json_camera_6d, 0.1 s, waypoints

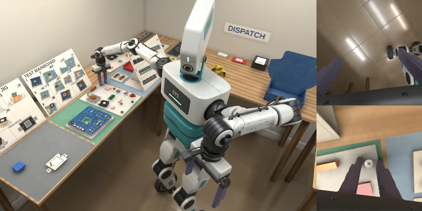R -417 -168 1928, -5 76 64, 74 -40 54, 32. L 142 265 835, -5 77 64, -54 -56 63, 128. Base. Camera 1146, 5 -77 -64
{"right": {"position": [-0.417, -0.168, 1.928], "rotation": [-0.673, -0.503, 0.542, 0.737, -0.403, 0.542], "gripper": 0.032}, "left": {"position": [0.142, 0.265, 0.835], "rotation": [-0.842, 0.309, -0.442, -0.537, -0.562, 0.629], "gripper": 0.128}, "base": [0.000, 0.000, 0.000]}

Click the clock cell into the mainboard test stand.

{"right": {"position": [-0.417, -0.168, 1.927], "rotation": [-0.671, -0.506, 0.542, 0.739, -0.401, 0.542], "gripper": 0.028}, "left": {"position": [0.142, 0.266, 0.836], "rotation": [-0.842, 0.309, -0.442, -0.537, -0.562, 0.629], "gripper": 0.128}, "base": [0.000, 0.000, 0.000]}
